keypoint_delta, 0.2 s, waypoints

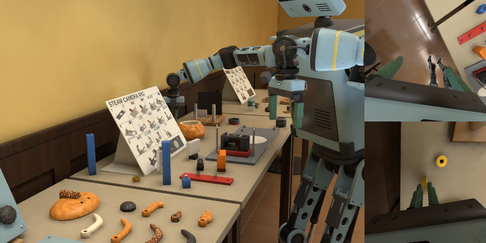R -52 476 2125, 0 100 0, 100 0 2, 13. L 295 274 1202, 0 100 0, -38 0 93, 110. Base. Camera 1376, 0 22 97, 100 2 0

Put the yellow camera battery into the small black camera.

R500488500513500500487500500 L500500500 B500500500
